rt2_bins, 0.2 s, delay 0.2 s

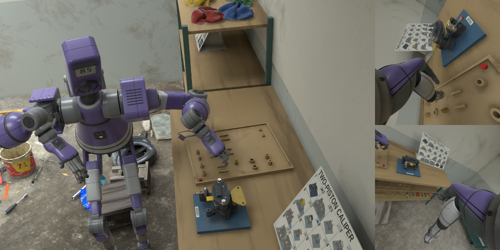R 481 -55 1089, 0 1 -100, 67 74 1, 96, tips 15 -12 123, 21 106 124, 4 106 125, -13 107 122. L 324 511 903, -10 47 -88, -95 -30 -4, 11, tips 15 -28 124, 15 -65 125, 7 -44 74, -10 -40 66. Base. Camera 1687 238 2014, -83 8 -55, 15 99 -7

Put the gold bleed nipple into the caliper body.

0 128 128 128 128 128 128 0 128 128 128 128 128 128 128 128 128 128 128 128 114 142 124 129 129 140 225 128 128 128 128 128 128 128 128 128 128 128 128 128 128 128
